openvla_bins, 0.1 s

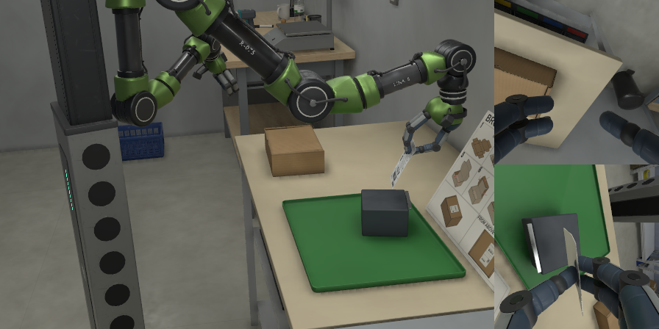R 396 -38 1512, -57 72 39, -81 -57 -12, 0, tips 0 -5 144, 12 7 146, -12 7 146. L -57 -241 2103, 42 77 48, -39 -33 86, 43, tips 0 30 129, 12 -30 130, -12 -30 130. Base. Camera 1589, -5 -92 -38

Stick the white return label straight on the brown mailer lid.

128 128 128 128 128 128 0 128 128 128 128 128 128 128 128 128 128 128 128 128 128 128 87 128 128 128 128 128 128 128 128 128 128 128 128
